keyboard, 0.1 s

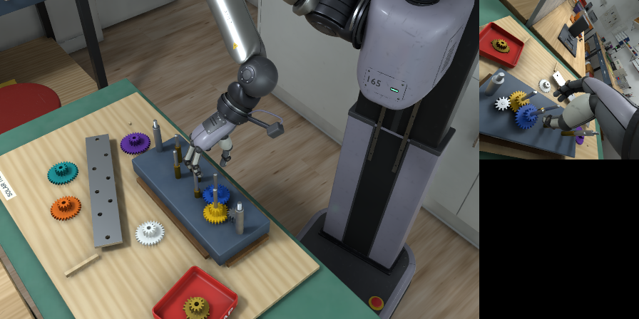R -50 710 636, -1 100 0, -92 0 -40, 37, tips 12 15 104, 20 64 105, 5 64 105, -8 33 55. Base. Camera 1730, 0 74 68, 100 -1 0

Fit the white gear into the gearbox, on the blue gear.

> a17 f6 s7 x1
